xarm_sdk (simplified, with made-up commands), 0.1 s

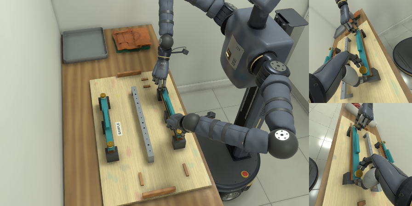R 422 -84 117, 0 0 -100, 45 89 0, 32, tips 15 23 124, 24 70 125, 6 70 125, -10 41 66, -21 39 59. L 428 212 118, 0 -1 -100, -19 98 -1, 33, tips 15 -23 124, 24 -71 125, 6 -71 125, -10 -40 66, -22 -39 59. Base. Camera 721 911 1143, -16 -65 -75, -97 23 1
right.set_servo_cartesian([421.8, -84.0, 117.1, 180.0, -0.1, 153.2])
right.set_gripper_position(287)
right.move_thumb(14.6, 22.9, 124.4)
right.move_index(23.7, 70.1, 124.9)
right.move_middle(6.2, 70.5, 125.0)
right.move_ring(-9.8, 40.5, 65.7)
right.move_little(-21.5, 38.8, 59.4)
left.set_servo_cartesian([428.2, 211.8, 117.6, -179.5, -0.1, -169.0])
left.set_gripper_position(294)
left.move_thumb(15.2, -22.6, 124.1)
left.move_index(23.7, -70.7, 125.5)
left.move_middle(6.4, -70.9, 124.8)
left.move_ring(-9.7, -40.1, 66.1)
left.move_little(-21.5, -39.0, 59.3)
base.move(0.0, 0.0, 0.0)

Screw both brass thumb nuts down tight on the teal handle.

right.set_servo_cartesian([423.7, -84.8, 118.3, 180.0, 0.0, 159.7])
right.move_thumb(14.6, 22.5, 123.6)
right.move_index(23.6, 69.8, 124.8)
right.move_middle(6.2, 69.8, 125.0)
right.move_ring(-9.8, 40.6, 65.3)
right.move_little(-21.1, 39.3, 59.1)
left.set_servo_cartesian([428.2, 212.4, 117.5, -179.4, -0.1, -169.0])
left.set_gripper_position(296)
left.move_thumb(14.7, -22.0, 124.0)
left.move_index(23.7, -71.4, 124.8)
left.move_middle(6.5, -71.7, 124.9)
left.move_ring(-9.8, -40.2, 65.8)
left.move_little(-21.4, -38.9, 59.3)
